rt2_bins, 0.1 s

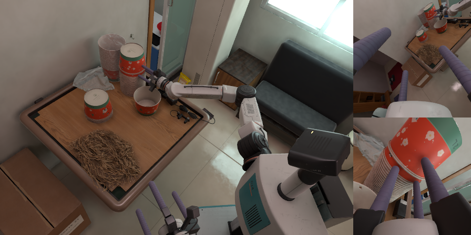R 534 -860 208, 73 -68 -4, 3 -2 100, 58. L 533 34 566, 32 -91 -25, -90 -22 -38, 116. Camera 596 276 1278, -17 -58 -79, -99 10 14

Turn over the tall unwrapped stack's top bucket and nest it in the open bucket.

0 128 128 129 125 125 128 128 128 128 128 128 128 128 0
